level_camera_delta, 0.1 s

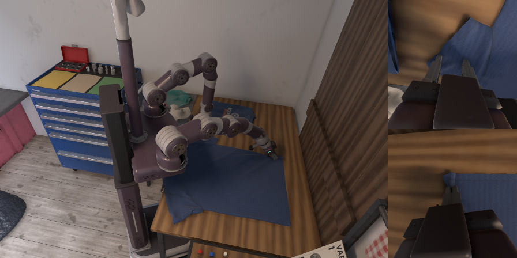R 517 1045 1027, 62 79 0, -1 1 -100, 4. L 103 1043 1217, 0 100 0, -19 0 -98, 51. Base. Camera 1865, 2 64 77, 100 -3 0

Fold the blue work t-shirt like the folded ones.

R499503499500500501499 L500503500
